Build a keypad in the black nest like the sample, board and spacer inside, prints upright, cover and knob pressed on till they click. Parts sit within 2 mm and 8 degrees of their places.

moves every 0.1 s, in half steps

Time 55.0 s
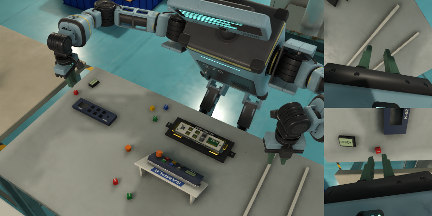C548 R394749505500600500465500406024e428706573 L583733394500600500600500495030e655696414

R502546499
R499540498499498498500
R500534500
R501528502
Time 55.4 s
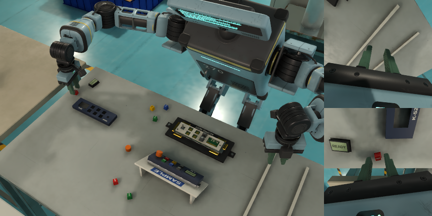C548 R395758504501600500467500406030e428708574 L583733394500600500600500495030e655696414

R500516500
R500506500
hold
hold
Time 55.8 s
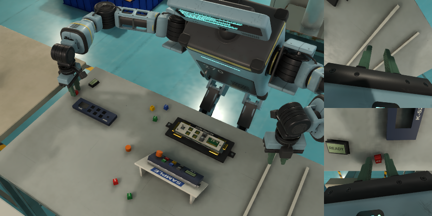C548 R395760504501600500466500406030e428709574 L583733394500600500600500495030e655696414

R500500500500500500479
hold
hold
hold
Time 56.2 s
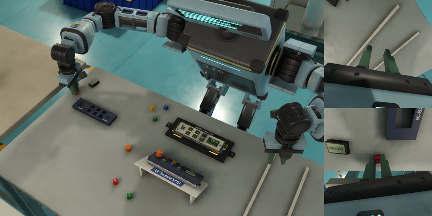C548 R395761504501600500466500406013e428709574 L583733394500600500600500495030e655696414

R502494499
R504470498500496500495
R513444494498490501500
R547432477500482500500e501480493
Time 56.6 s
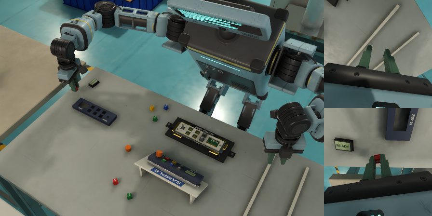C548 R397752503500600499471499404013e428708574 L583733394500600500600500495030e655696414

R581436462500476500500e498474483
R603458451501470502500
R613484448502468499500
R616496446501464497500
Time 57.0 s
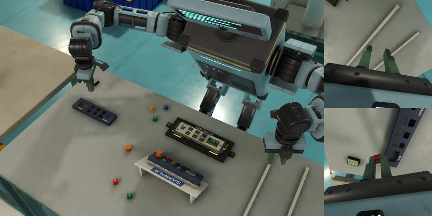C548 R420745493500600500494500400013e427703569 L583733394500600500600500495030e655696414

R620498445499462498500e495482453
R622498444499460498500e496478442
R620498445499460498500e497480432
R618498445499458498500e502476423
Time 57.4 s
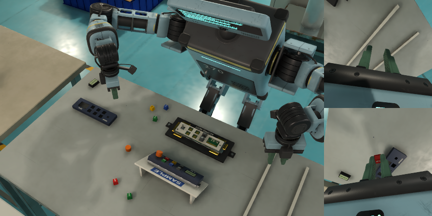C548 R446744481500600500524500403013e426699557 L583733394500600500600500495030e655696414

R618498445500458500500
R618498445500458500500
R616498446499460498500
R618496445499460498500e529476396
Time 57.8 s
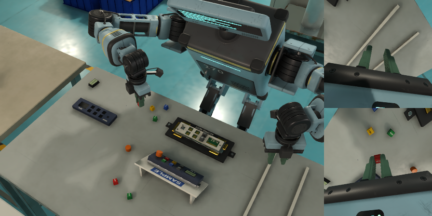C548 R472744469500600500553500415013e429695536 L583733394500600500600500495030e655697414

R618496445499460498500e538476394
R618496445499462498500e547480394
R618498445499464498500e558484393
R617498444500468500500
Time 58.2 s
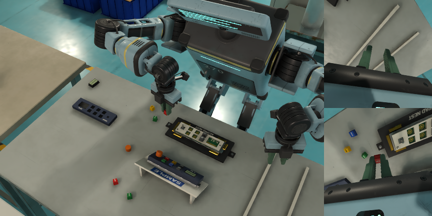C548 R498743457500600500575500434013e439690512 L583733394500600500600500495030e655696414

R614502447500472500500
R598512455499476498500
R576524464497482499500
R541538479e527514469
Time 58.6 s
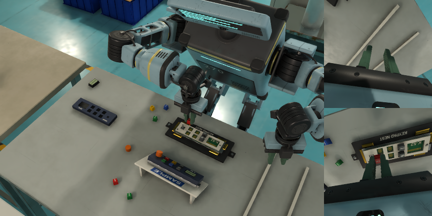C548 R516745448500600500584500446013e454691493 L583733394500600500600500495030e655696414

R513546494499498498500e507518487
R498532501
R496510502500500500500
hold
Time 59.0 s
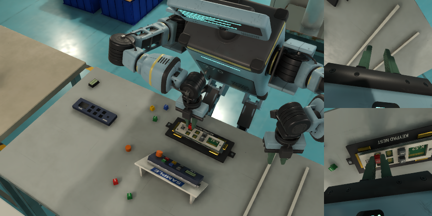C548 R518752447501600500585499447013e455693492 L583733394500600500600500495030e655696414

R500500500
hold
R500506500
R500512500
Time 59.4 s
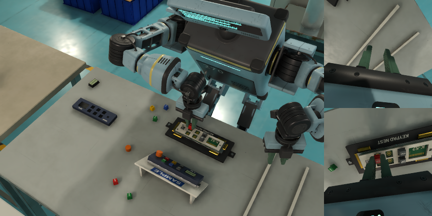C548 R518753447500600500585499447013e455693492 L583733394500600500600500495030e655696414

R498512501501500502500
R497508499
R499506498
R500506500
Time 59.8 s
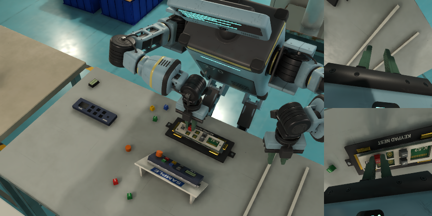C548 R518754447500600500585500447013e455694491 L583733394500600500600500495030e655696414

R501506502
R503504501
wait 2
R500502500
hold
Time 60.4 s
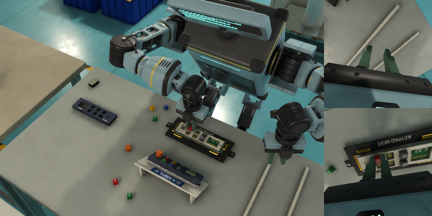C548 R518755447500600500585500447013e455695491 L583733394500600500600500495030e655696414

R500502500500500500510
R500502500500500500507
hold
hold
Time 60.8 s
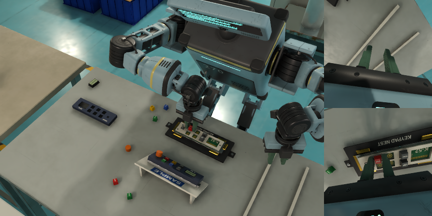C548 R518756447500600500585500447020e455695491 L583733394500600500600500495030e655696414

R500496500
R500476500
R495456503500498500500
R475452517500486500500
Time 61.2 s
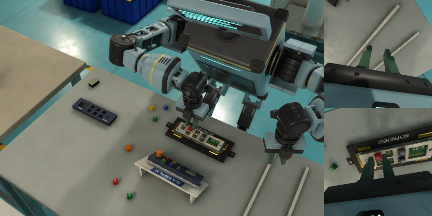C548 R518751448500600500585500447020e455693492 L583733394500600500600500495030e655696414

R448462535500470500500
R421480553502450499500e435500571
R402494564502432499500e424514589
R394502571500420500500e422528604
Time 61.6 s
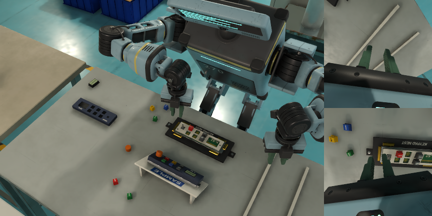C548 R502745458500600500598500481020e442693507 L583733394500600500600500495030e655696414

R397504572500414500500
R402502567503414501500
R405502565503412501500
R410504561500414500500
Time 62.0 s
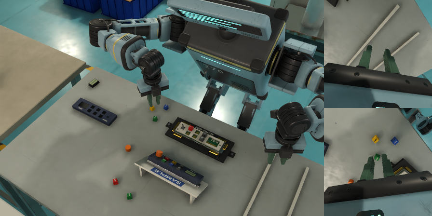C548 R482746471500600500593500537020e429700530 L583733394500600500600500495030e655696414

R413504559500416500500
R417502557501416502500
R418502555501418502500
R418502555501418502500
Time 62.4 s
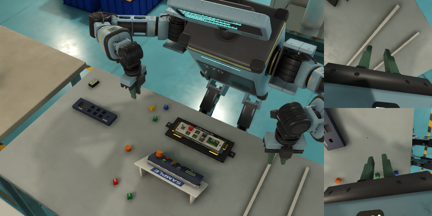C548 R461746486500600500547500588020e425706553 L583733394500600500600500495030e655696414

R418502555500420500500
R418502555500422500500
R418502555501424502500
R419502556501426502500
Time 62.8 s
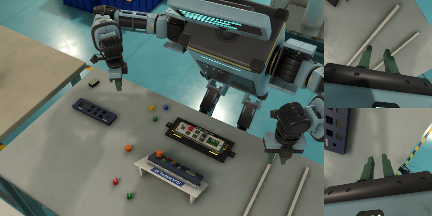C548 R443747498500600500489500599020e427710572 L583733394500600500600500495030e655696414

R415502558500426500500
R410502561500426500500
R404502563500428500500
R411502560501438502500
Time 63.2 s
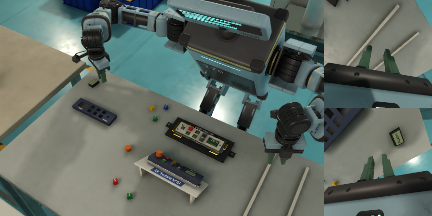C548 R423747512501600499439501579020e432711586 L583733394500600500600500495030e655696414

R428502549501454502500
R451502531501470502500
R479500513
hold
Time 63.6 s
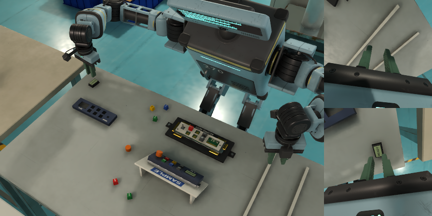C548 R412748519500600500422500563020e434711591 L583733394500600500600500495030e655696414

R502500499500500500500
hold
R500512500500500500524
R500532500
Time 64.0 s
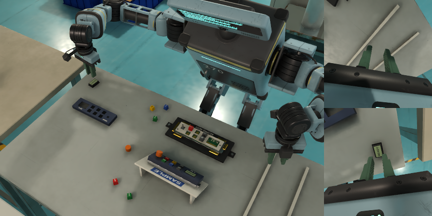C548 R412749519500600500422500563028e434711591 L583733394500600500600500495030e655696414

R500546500
R501546502
R501540502
R500532500
